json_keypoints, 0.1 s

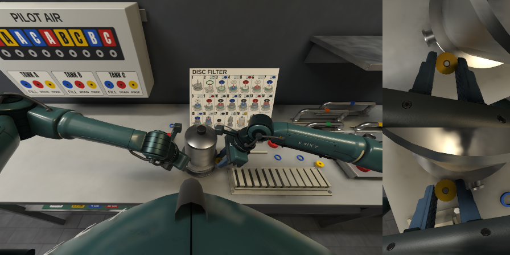R 382 -110 79, 4 38 -92, 100 -8 1, 26. L 381 40 79, 32 -21 -92, -56 -83 0, 26. Base. Head 0 47. Camera 109 0 555, 68 0 -73, 0 -100 0
{"right": {"points": [377.5, -156.1, 189.9, 358.8, -108.6, 78.8, 405.1, -112.1, 79.2]}, "left": {"points": [342.1, 65.7, 190.0, 368.1, 21.0, 79.3, 393.9, 59.5, 79.5]}, "base": [0.0, 0.0, 0.000], "head": [-0.001, 0.818]}

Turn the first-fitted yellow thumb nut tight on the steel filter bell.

{"right": {"points": [372.5, -155.2, 189.6, 372.6, -107.9, 78.9, 392.2, -111.7, 79.1]}, "left": {"points": [345.8, 70.1, 190.0, 374.6, 32.3, 79.4, 387.7, 47.3, 79.5]}}
